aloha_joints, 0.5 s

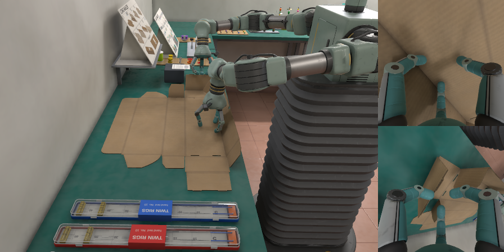R joints 72 61 -77 76 -103 96 72, 512 -381 891, -1 41 -91, -2 91 41, 35, tips 0 -23 131, 23 13 133, -23 13 133. L joints 82 12 -105 93 -130 87 61, 484 6 818, 9 0 -100, 100 3 9, 70, tips 0 43 145, 37 -19 145, -38 -22 145. Torso joints 370. Base. Camera 582 1081 1436, -1 -86 -50, -100 -1 2
[1.436, 0.216, -1.837, 1.624, -2.265, 1.518, 1.066, 0.49, 0.000, 0.043, 0.145, 0.037, -0.019, 0.145, -0.038, -0.022, 0.145, 1.252, 1.057, -1.342, 1.334, -1.798, 1.667, 1.256, 0.24, 0.000, -0.023, 0.131, 0.023, 0.013, 0.133, -0.023, 0.013, 0.133, 0.370, 0.000, 0.000, 0.000]

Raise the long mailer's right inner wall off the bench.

[1.418, 0.217, -1.849, 1.621, -2.290, 1.497, 1.072, 0.52, 0.000, 0.043, 0.145, 0.038, -0.015, 0.146, -0.043, -0.029, 0.146, 1.214, 1.029, -1.361, 0.997, -1.717, 1.727, 0.902, 0.27, 0.000, -0.027, 0.134, 0.023, 0.014, 0.133, -0.023, 0.013, 0.133, 0.369, 0.000, 0.000, 0.000]
